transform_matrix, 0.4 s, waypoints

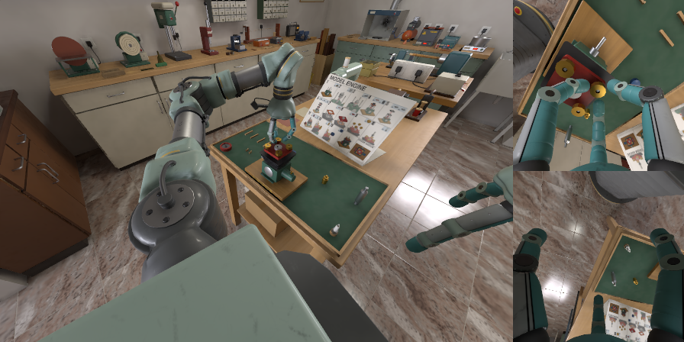R 383 -3 292, 0 0 -100, 0 100 0, 142, tips 0 -82 147, 71 41 147, -71 41 147. L 419 492 177, 0 0 -100, 20 98 0, 29, tips 0 23 147, 19 -12 147, -20 -11 147. Base. Head 59 45. Camera 68 72 537, 37 61 -70, 85 -52 0
right matrix: -1.000 0.002 -0.003 0.383 0.002 1.000 -0.001 -0.003 0.003 -0.001 -1.000 0.292; gripper: 0.142; thumb: 0.000 -0.082 0.147; index: 0.071 0.041 0.147; middle: -0.071 0.041 0.147
left matrix: -0.981 0.196 0.003 0.419 0.196 0.981 -0.002 0.492 -0.003 -0.001 -1.000 0.177; gripper: 0.029; thumb: 0.000 0.023 0.147; index: 0.019 -0.012 0.147; middle: -0.020 -0.011 0.147
base: 0.000 0.000 0.000
head: 1.022 0.779

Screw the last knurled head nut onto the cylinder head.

right matrix: -1.000 0.002 -0.002 0.383 0.002 1.000 0.000 -0.003 0.002 0.000 -1.000 0.292
left matrix: -0.685 -0.728 0.002 0.419 -0.728 0.685 0.001 0.492 -0.002 -0.001 -1.000 0.177; gripper: 0.030; thumb: 0.000 0.022 0.146
